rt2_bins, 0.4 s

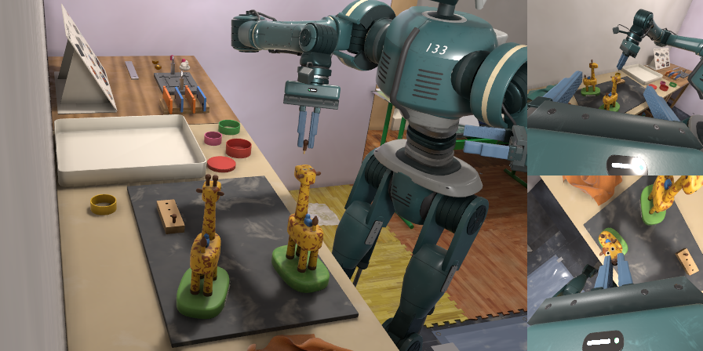R 448 21 314, 23 25 -94, 74 -68 0, 10. L 299 296 403, 56 -83 -7, -83 -54 -13, 110. Base. Camera 1291 849 845, -59 -66 -46, -78 63 9

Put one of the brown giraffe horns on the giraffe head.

0 126 131 120 128 128 129 254 128 128 128 128 128 128 0 128 128 128
